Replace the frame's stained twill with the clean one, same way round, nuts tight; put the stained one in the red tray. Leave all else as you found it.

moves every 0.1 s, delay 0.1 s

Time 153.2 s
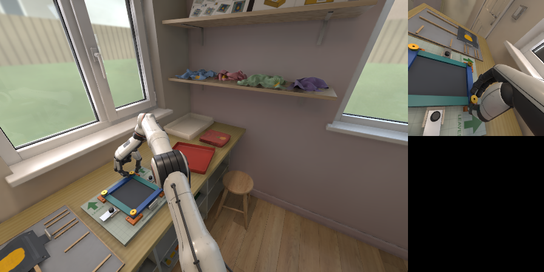C529 R401643413501600499413500451029t521541677i534591677m509592678r486556591l469557581e473579344

R501499499501527501500r500501502
R501498499501533501500r500501502l500499502
R500498499501538500500
R500498499502537500500l501499501
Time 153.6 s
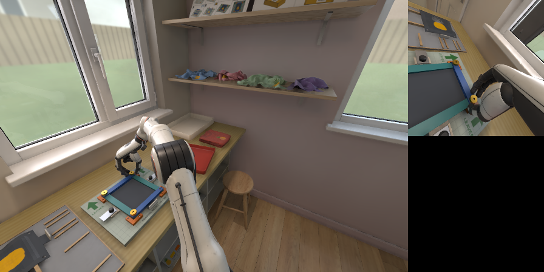C529 R401643413501600498400501503030t521541677i534592678m509592678r486557593l469556584e480559329

R500498499502533501500
R501498499502531501500
R501499499502530500500
R500499498502526499500
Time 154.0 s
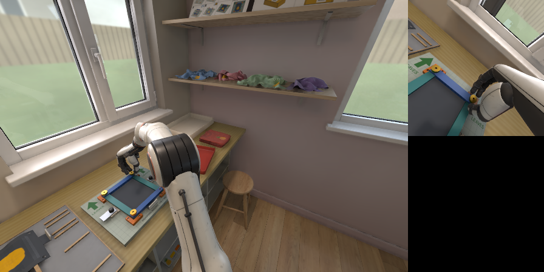C529 R401643414500600499413500550030t521541677i534592678m509592678r486557594l470556585e483550318

R499498498501522499500
R500498499501521500500
R500498499501521500500
R499499499501520499500
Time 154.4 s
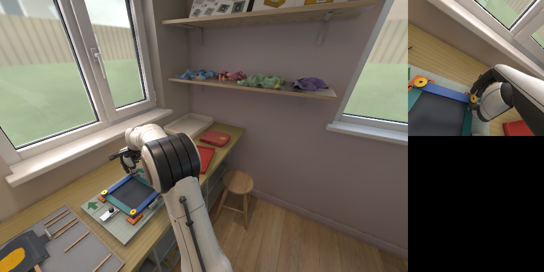C529 R401643413499600499431500573030t521541677i534592678m509592678r486557594l470556585e483547313

R499499499501521499500
R500499499501521499500
R500498499501521499500
R500499499501521499500
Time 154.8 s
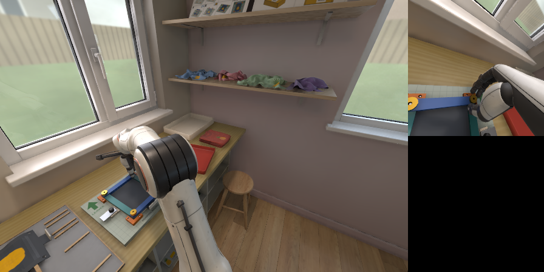C529 R401643413499600499461501592030t521541677i534592678m509592678r486557594l470556585e481546309

R500499499501524499500
R500499500501530499500
R499499500501535499500
R499499500500538499500
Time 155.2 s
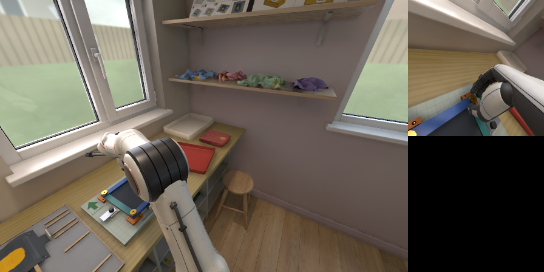C529 R401643413499600500505500600030t521541677i534592678m509592678r486557594l470556585e474549310

R500499500500540498500
R500500500500540498500
R500500500500538498500
R501500500500537499500
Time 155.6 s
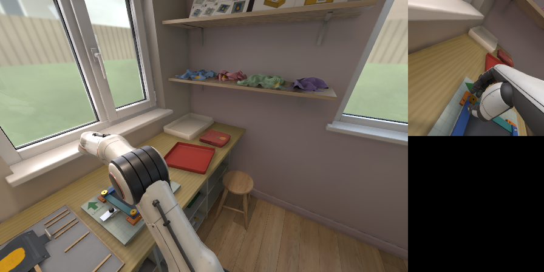C529 R401643414499600500560500580030t521541677i534592678m509592678r486557594l470556585e462560317

R501500499500532499500
R500501499499518499500
R500501499499505499500
hold
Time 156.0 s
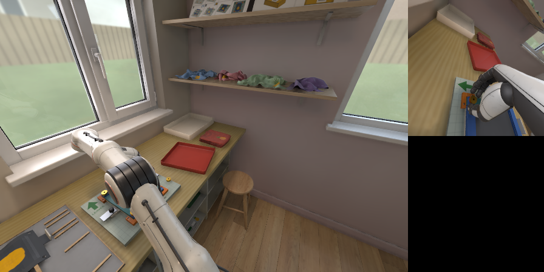C529 R401643413500600500581500559030t521541677i534592678m509592678r486557594l470556585e455570322

hold
R501499500t500504500i500495499m500497500
Rt500505500i500494499m500496500
Ri500494500m500496500
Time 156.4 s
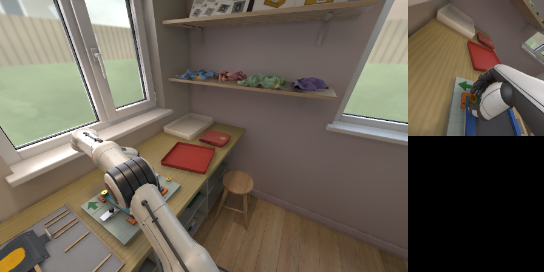C529 R401643413500600500581500559024t521544677i534588678m509590678r486557594l470556585e455570322

Rt500499500i500496500m500495500
Ri500496500m500496500
Ri499500500m500496500
Rt501506498i499498499m500500499r500500499l500500499
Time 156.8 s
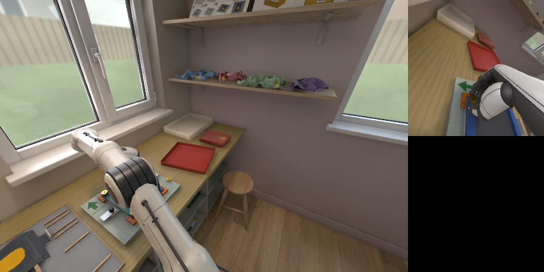C529 R401643414500600500581500559021t521543677i534585678m509584678r486557594l470556585e455570322

Rt501511498i499497499m499499499r500500496l500500496
Ri499496499l501500496
Rt501510498i499495499m500496499r500500496l501501496
R501499500500496500500t501511497i499493498m500495498r500500496l501501496
R501499500500482500500r500500496
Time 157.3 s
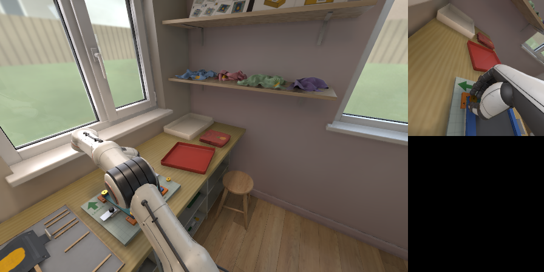C529 R401643413500600500580500560017t521546676i533585678m509585677r486557589l470556580e455569322

R501499499500470500500t501512497i499492498m500495498r500501496l500501497
R501498499500464501500t501514496i499491497m500494497r500501496l500501497
R501499499500461501500t501516495m500493497r499501496l500501497
R501499499500459501500t501518495i498490497r499501496l500501497
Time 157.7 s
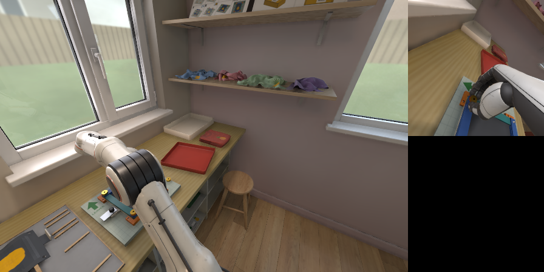C529 R401643414501600499552500585017t521547676i534584678m509584677r487557584l470557576e463559316

R501498499500460502500
R501498499500462502500r500502498l500501498
R501499499501465502500
R501499499501470502500
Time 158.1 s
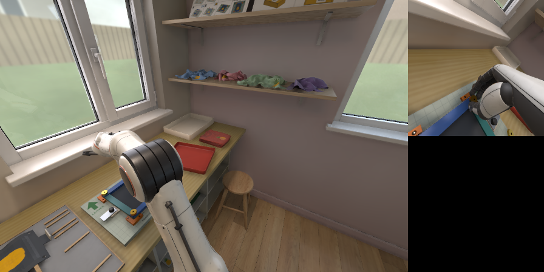C529 R401643413501600499495501600016t521547676i534584678m509584677r486558581l469559573e475549310

R502499500500475502500r499502499
R502499500500478501500
R502499500500479501500
R502499500500479501500
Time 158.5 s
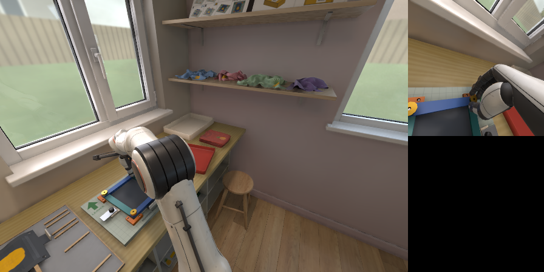C529 R401643413501600500452500588016t521547676i534584678m509585677r485561579l469559572e481546310

R502499500500479501500
R501499500500479501500
R501499500499479501500
R501499500499479501500
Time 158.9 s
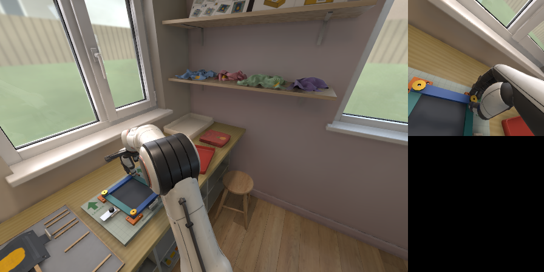C529 R401643413501600501430500571016t521547676i534584678m509584677r485561579l469559572e483547312

R501499500499478501500
R501499500499475501500
R500499500499471501500
R500499500499470501500
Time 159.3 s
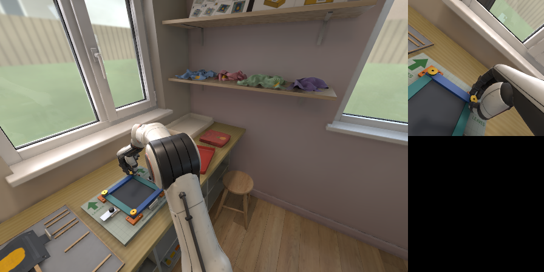C529 R401643413501600500408501538016t521547676i534584678m509584677r485561579l469559572e482552321

R500499500499467501500
R501499500499463501500
R501500500499462501500
R501500500499467500500
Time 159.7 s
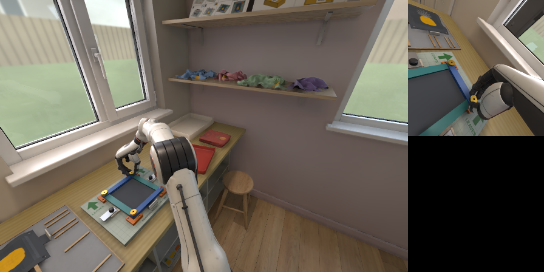C529 R401643413500600501401500487016t521547676i534584678m509584677r485561579l469559572e479563334

R501500500499472500500
R500500499498474500500
R500500499498477499500
R500500499499487499500t503517494i498490496
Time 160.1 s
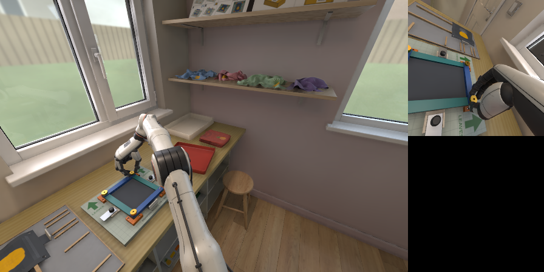C529 R401643413499600501415500447016t521547676i534584678m509584677r485561579l469559572e473580344

hold
hold
hold
Rt502511497i498493498m500496499
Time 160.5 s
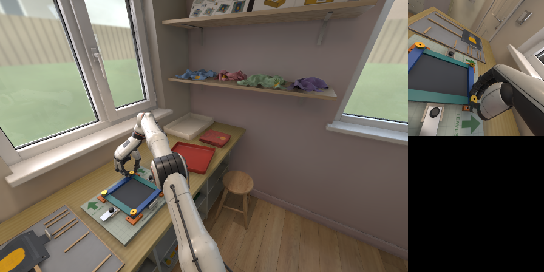C529 R401643413500600500419500441016t521547676i534584678m509584677r485561579l469559572e472583346

Rt500503500i500498500m500499500
Rt500499500i500501500m500501500
Rt500499500i500501500m500501500
Rt500499500i500502500m500502500
Rt500498500i500503500m500503500
Rt500496500i500504500m500505500
R501499499
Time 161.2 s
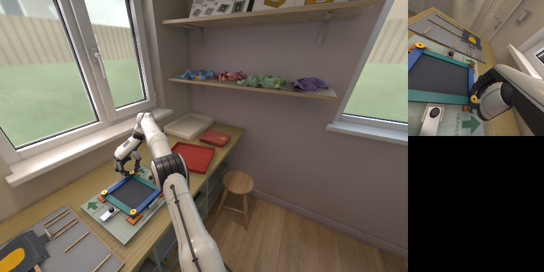C529 R401643413500600500419500441021t521544676i534586678m509587677r485561579l469559572e472583346

Rt501499500i500503500r500499502l500499502
hold
Rt501500500i500502500m500501500r501499505l500499504
Rr501499504l500499504
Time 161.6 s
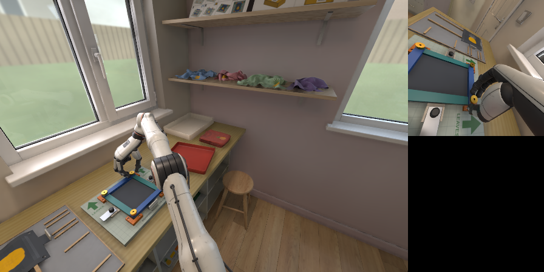C529 R401643413500600500419500441028t521542676i534591678m509591677r486560581l468558574e472583346

R501499499500503500500r501498509l501496505
R500499499500513500500r499498507l502497505
R500498500500522500500r499499506l502498504
R501498499501526501500i499501500r499500503
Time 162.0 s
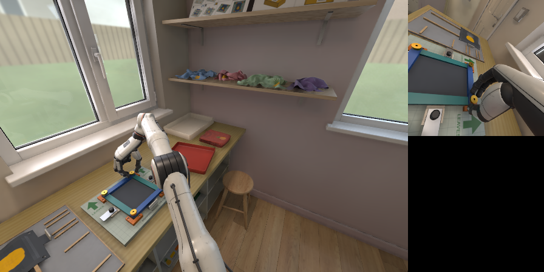C529 R401643413501600499412500452029t522541676i534591678m509592677r486557591l470555580e475575341

R501499499501528501500r500500502l500500502
R501498499501533501500
R501498499501537500500r500500501l500501502
R501498499502537500500
